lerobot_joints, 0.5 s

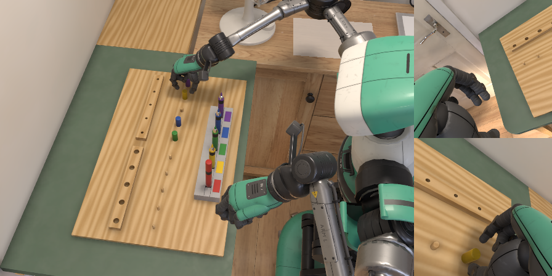R joints 132 61 -122 106 -115 57 -116, 612 -279 54, 4 0 -100, 99 -17 4, 19, tips 15 23 125, 15 71 126, 6 43 74, -10 40 66, -21 39 59. L joints 137 77 -71 132 97 -106 62, 381 248 280, 0 -1 -100, -99 -15 1, 42, tips 15 -18 124, 23 -75 125, 6 -75 125, -10 -40 66, -21 -39 59. Torso joints 150. Base. Camera 387 698 1121, 9 -59 -80, -99 -15 0
{"right_j1.pos": 132.2, "right_j2.pos": 61.0, "right_j3.pos": -121.9, "right_j4.pos": 106.4, "right_j5.pos": -114.8, "right_j6.pos": 57.1, "right_j7.pos": -116.0, "right_grip.pos": 20, "right_thumb_x.pos": 14.7, "right_thumb_y.pos": 23.3, "right_thumb_z.pos": 124.7, "right_index_x.pos": 15.1, "right_index_y.pos": 71.3, "right_index_z.pos": 125.6, "right_middle_x.pos": 6.2, "right_middle_y.pos": 43.4, "right_middle_z.pos": 74.4, "right_ring_x.pos": -9.6, "right_ring_y.pos": 40.2, "right_ring_z.pos": 66.2, "right_little_x.pos": -21.2, "right_little_y.pos": 39.0, "right_little_z.pos": 59.5, "left_j1.pos": 137.5, "left_j2.pos": 76.6, "left_j3.pos": -71.2, "left_j4.pos": 131.7, "left_j5.pos": 97.1, "left_j6.pos": -105.8, "left_j7.pos": 62.5, "left_grip.pos": 44, "left_thumb_x.pos": 15.1, "left_thumb_y.pos": -18.1, "left_thumb_z.pos": 124.3, "left_index_x.pos": 23.4, "left_index_y.pos": -74.8, "left_index_z.pos": 125.5, "left_middle_x.pos": 6.3, "left_middle_y.pos": -75.0, "left_middle_z.pos": 125.2, "left_ring_x.pos": -10.3, "left_ring_y.pos": -40.2, "left_ring_z.pos": 66.3, "left_little_x.pos": -21.3, "left_little_y.pos": -39.5, "left_little_z.pos": 59.1, "t1.pos": 149.9, "forward.pos": 0.0, "left.pos": 0.0, "turn_left.pos": 0.0}

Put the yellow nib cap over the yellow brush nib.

{"right_j1.pos": 130.4, "right_j2.pos": 60.8, "right_j3.pos": -122.4, "right_j4.pos": 106.2, "right_j5.pos": -116.8, "right_j6.pos": 55.8, "right_j7.pos": -114.5, "right_grip.pos": 5, "right_thumb_x.pos": 14.8, "right_thumb_y.pos": 33.0, "right_thumb_z.pos": 124.7, "right_index_x.pos": 15.2, "right_index_y.pos": 60.4, "right_index_z.pos": 125.7, "right_middle_x.pos": 6.2, "right_middle_y.pos": 43.5, "right_middle_z.pos": 74.6, "right_ring_x.pos": -9.7, "right_ring_y.pos": 40.2, "right_ring_z.pos": 66.6, "right_little_x.pos": -20.5, "right_little_y.pos": 39.0, "right_little_z.pos": 59.2, "left_j1.pos": 137.5, "left_j2.pos": 76.6, "left_j3.pos": -71.2, "left_j4.pos": 131.7, "left_j5.pos": 97.1, "left_j6.pos": -105.8, "left_j7.pos": 62.5, "left_grip.pos": 44, "left_thumb_x.pos": 15.2, "left_thumb_y.pos": -17.3, "left_thumb_z.pos": 123.9, "left_index_x.pos": 23.4, "left_index_y.pos": -74.9, "left_index_z.pos": 125.4, "left_middle_x.pos": 6.2, "left_middle_y.pos": -75.0, "left_middle_z.pos": 125.1, "left_ring_x.pos": -10.3, "left_ring_y.pos": -40.3, "left_ring_z.pos": 66.4, "left_little_x.pos": -21.0, "left_little_y.pos": -39.5, "left_little_z.pos": 59.1, "t1.pos": 149.9, "forward.pos": 0.0, "left.pos": -0.1, "turn_left.pos": 0.0}
